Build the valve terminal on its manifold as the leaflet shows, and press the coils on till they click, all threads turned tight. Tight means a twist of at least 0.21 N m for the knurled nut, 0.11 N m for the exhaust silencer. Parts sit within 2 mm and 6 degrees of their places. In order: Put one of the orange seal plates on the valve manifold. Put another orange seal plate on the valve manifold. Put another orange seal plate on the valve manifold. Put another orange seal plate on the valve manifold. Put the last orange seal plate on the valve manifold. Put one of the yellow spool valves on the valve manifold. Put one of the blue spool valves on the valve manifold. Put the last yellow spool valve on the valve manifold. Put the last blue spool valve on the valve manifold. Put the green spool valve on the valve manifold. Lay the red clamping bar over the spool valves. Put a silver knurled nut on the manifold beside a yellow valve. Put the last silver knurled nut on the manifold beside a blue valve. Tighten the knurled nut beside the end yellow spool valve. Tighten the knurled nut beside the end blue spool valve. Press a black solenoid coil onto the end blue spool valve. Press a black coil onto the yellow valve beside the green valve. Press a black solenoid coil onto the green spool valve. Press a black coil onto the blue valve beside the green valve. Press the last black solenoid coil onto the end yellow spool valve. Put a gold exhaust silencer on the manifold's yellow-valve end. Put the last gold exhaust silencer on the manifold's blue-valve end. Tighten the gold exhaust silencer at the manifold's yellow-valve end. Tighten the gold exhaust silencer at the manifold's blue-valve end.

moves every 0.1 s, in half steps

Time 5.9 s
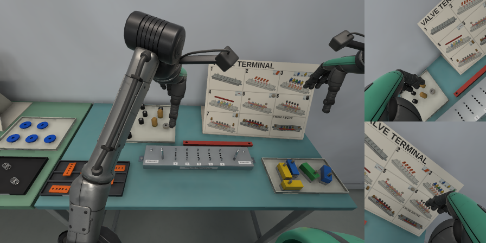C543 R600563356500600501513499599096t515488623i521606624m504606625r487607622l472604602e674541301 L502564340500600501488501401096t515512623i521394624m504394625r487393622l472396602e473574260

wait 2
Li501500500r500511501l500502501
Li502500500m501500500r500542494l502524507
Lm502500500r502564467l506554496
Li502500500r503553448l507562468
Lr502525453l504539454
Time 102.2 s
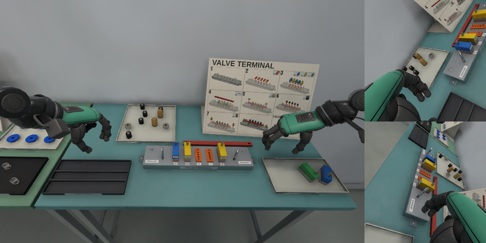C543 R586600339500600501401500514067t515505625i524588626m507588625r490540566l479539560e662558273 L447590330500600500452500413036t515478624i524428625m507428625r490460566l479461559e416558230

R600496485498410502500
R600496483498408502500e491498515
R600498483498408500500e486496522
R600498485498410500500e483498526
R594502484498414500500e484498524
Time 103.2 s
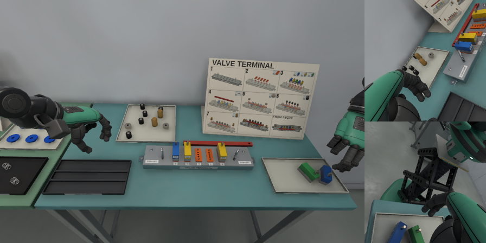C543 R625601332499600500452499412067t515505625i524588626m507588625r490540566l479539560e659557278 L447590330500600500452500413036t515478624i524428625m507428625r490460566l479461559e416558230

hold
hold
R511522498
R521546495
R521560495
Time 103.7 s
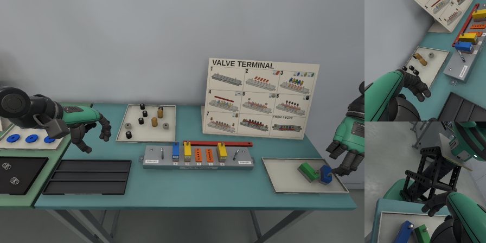C543 R628607332500600499452499412067t515505625i524588626m507588625r490540566l479539560e659558277 L447590330500600500452500413036t515478624i524428625m506428625r490460566l479461559e416558230

R515558496500500498500
R509554497
R504548499
R500536498
R500524500
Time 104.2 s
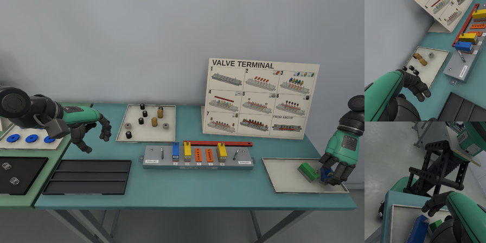C543 R629619332501600499452500412067t515505625i524588626m507588625r490540566l479539560e659562277 L447590330500600500452500413036t515478624i524428625m507428625r490460566l479461559e416558230

hold
hold
hold
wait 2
R500500500t500505500i500495500m500494500
Rt500511500i500490500m500489500
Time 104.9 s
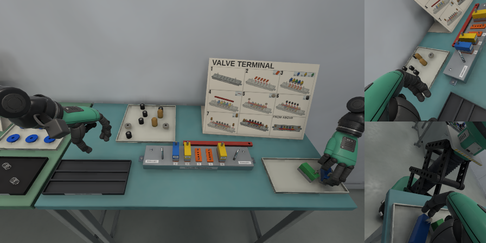C543 R629620332501600500452500412063t515507625i524585626m507585625r490540566l479539560e659562277 L447590330500600500452500413036t515478624i524428625m506428625r490460566l479461559e416558230

Rt500503500i500499500m500498500
Rt500510499i499497499m500496499r500501498l500501498
Rt501517498i499493499m500493498r500500497l501500497
Rt501522497i499489499m499489498r500500497l501501497
Rr500500497l501501497
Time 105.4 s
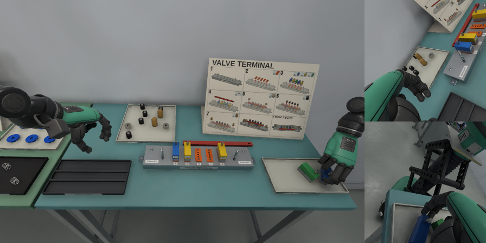C543 R629620332501600500452500412051t516515624i523581625m506581625r490540563l479539557e659562277 L447590330500600500452500413036t515478624i524428625m506428625r490460566l479461559e416558230

Rt501521496i500488499m499488498r500500497
Rm500488498r500500497l500500498
Rr500500497l500500498
R500488500l500500498
R500468500t501522496i499489499r500501497l500501498
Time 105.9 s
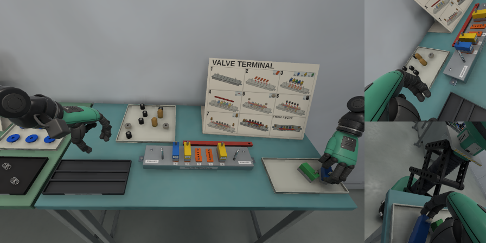C543 R629619332501600500452500412051t516515624i524580625m506580625r491540559l479540553e659562277 L447590330500600500452500413036t515478624i524428625m507428625r490460566l479461559e416558230

R488440500502514500500e507476493
R469414503500540500500
R442408508500562500500r499501499l500501499
R415422512500576500500
R394438514500582500500
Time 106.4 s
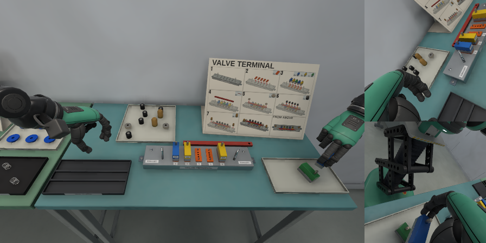C543 R615599334501600500418501443051t515515624i524580625m506580625r490541557l478542552e662557274 L447590330500600500452500413036t515478624i524428625m506428625r490460566l479461559e416558230

R382448516500584500500r500501499l500500499
R377458518500584500500e505486493
R375468517502586502500e500484502
R373476519502586502500e494488509
R371482519502584500500e486486524
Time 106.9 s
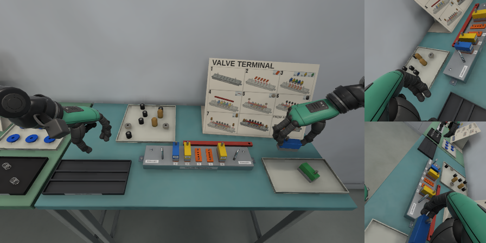C543 R583590338502600499401502515051t515515624i524580625m506580625r490542556l478542551e662554274 L447590330500600500452500413036t515478624i524428625m506428625r490460566l479461559e416558230

R371488519502584500500
R373496517504582501500
R375502517504580501500
R377512518504580501500
R377524518504582501500
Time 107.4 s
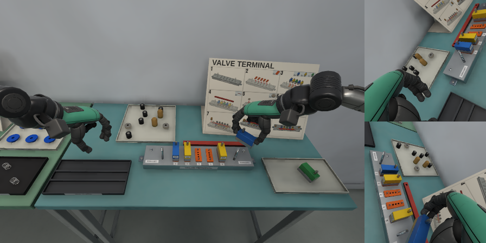C543 R552591343501600499436502577051t515515624i524580625m506580625r490542556l478542551e649549290 L447590330500600500452500413036t515478624i524428625m506428625r490460566l479461559e416558230

R381538518504584499500e374486586
R394554516504580499500
R421566511504570499500
R452570506502556498500
R479558503502538498500
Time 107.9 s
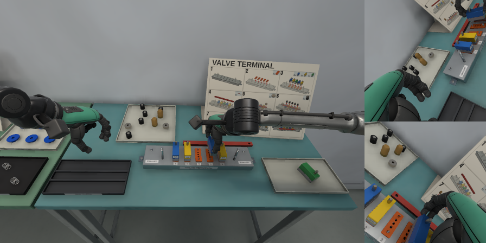C543 R531606346500600499492501600051t515515624i524580625m506580625r490542556l478542551e620551306 L447590330500600500452500413036t515478624i524428625m507428625r490460566l479461559e416558230

R494540501502520498500
hold
hold
R500500498
hold
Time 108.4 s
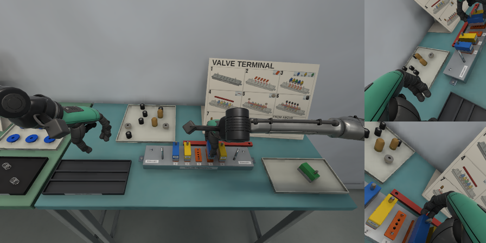C543 R531610346501600500497500600051t515515624i524580625m506580625r490542556l478542551e616553307 L447590330500600500452500413036t515478624i524428625m506428625r490460566l479461559e416558230

R500502500500502500500
R502504502
R502508500
R500508500
R500508500
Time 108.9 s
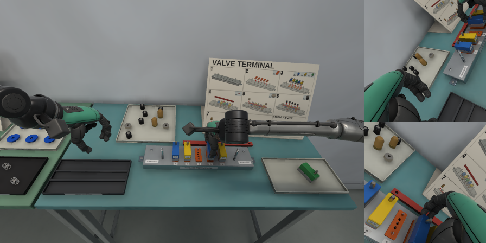C543 R531611346501600500498500600051t515515624i524580625m506580625r490542556l478542551e616554307 L447590330500600500452500413036t515478624i524428625m507428625r490460566l479461559e416558230

R500508500500500502500
R500510500e500498500
R500510498
R500508500
hold
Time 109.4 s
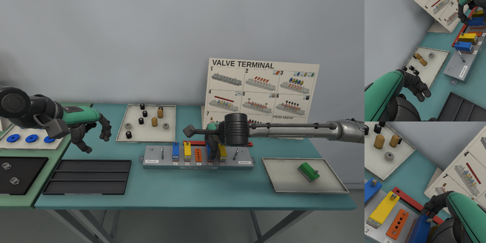C543 R531613346500600500498500600050t515514624i524580625m506580625r490542556l478542551e616554307 L447590330500600500452500413036t515478624i524428625m506428625r490460566l479461559e416558230

R500506500
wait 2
Rt501514499i499494500m500493499
R500504500t500502500i500499500m500499500
R500502500t500499500i500501500m500501500
R500498500t500499500i500502500m500502500
R500480498t500499500i500502500m500502500
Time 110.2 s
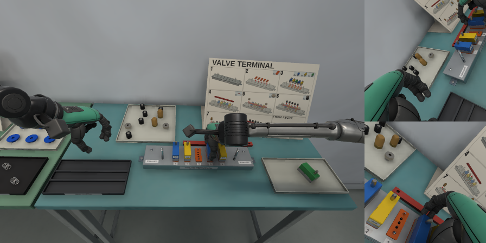C543 R531613346500600500498500600055t515512625i523582625m506582625r490542556l478542551e616555307 L447590330500600500452500413036t515478624i524428625m506428625r490460566l479461559e416558230

R504458499500496500500i500501500m500501500
R519446497500472500500t500495500i500505500m500505500r500500501l500500501
R539450495500446500500t500493500i500506500m500506500r500500503l500499504
R558464492500426500500t500494500r500499504l500499503e607484457
R569476489500416502500r500498507l501498505e613492444
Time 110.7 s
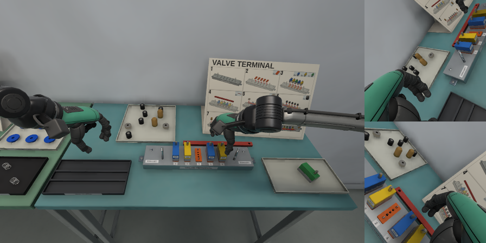C543 R537603345501600500466500594066t515506625i524588626m507588625r490542559l478541554e630550302 L447590330500600500452500413036t515478624i524428625m506428625r490460566l479461559e416558230

R573486488500412502500l500500503e604500438
R573488488500412502500r500499505l500500503
R571490488500414502500r500500502l500500502
R571492490500416502500r500500502
R571496488498414502500l501499502
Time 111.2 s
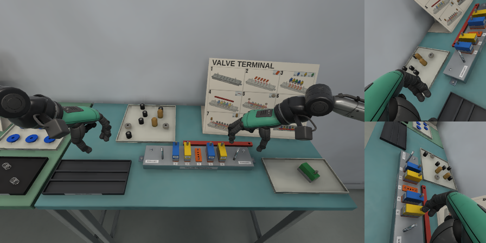C543 R558599342501600501407500537068t515505625i524588625m506588625r490540565l478540558e651552288 L447590330500600500452500413036t515478624i524428625m506428625r490460566l479461559e416558230

R573496488498412502500
R573496488498412502500
R573498488498412502500e495510505
R573498488498410502500e488504512
R573498488498410500500e481502519
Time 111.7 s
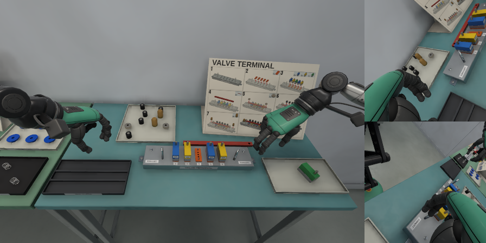C543 R577599339499600501408500461068t515505625i524588625m506588625r490540566l479539559e652556287 L447590330500600500452500413036t515478624i524428625m506428625r490460566l479461559e416558230

R573500488498412500500e478500521
R573502486498412500500e478500521
R573502486498412500500e481498517
R573502486498412498500e483494515
R573504488500412498500e488476512
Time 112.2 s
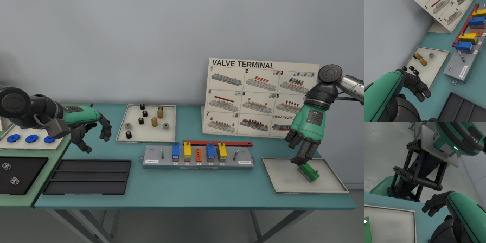C543 R596599335499600501462500407068t515505625i524588625m506588625r490540566l479539559e648556291 L447590330500600500452500413036t515478624i524428625m506428625r490460566l479461559e416558230

R573504488500412498500e495454505
R569504487498416498500e498432498
R563506486498424498500e501434492
R550506490500438498500e501450492
R538510494500454498500e504468490
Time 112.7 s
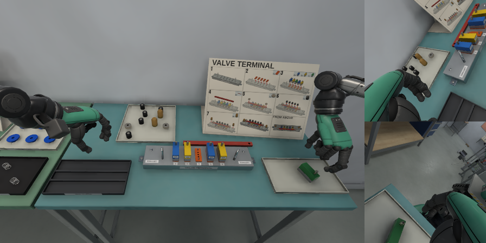C543 R611601333499600501527501404068t515505625i524588625m506588625r490540566l479539559e648542289 L447590330500600500452500413036t515478624i524428625m507428625r490460566l479461559e416558230

R521508497498472498500
R508502499
hold
hold
R508522501
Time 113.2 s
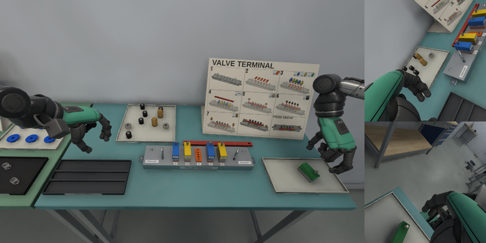C543 R613602333500600500535500406068t515505625i524588625m506588625r490540566l479539559e648540289 L447590330500600500452500413036t515478624i524428625m506428625r490460566l479461559e416558230

R515546507
R515560507
R509558506
R504552501
R500544500502500498500e495510505
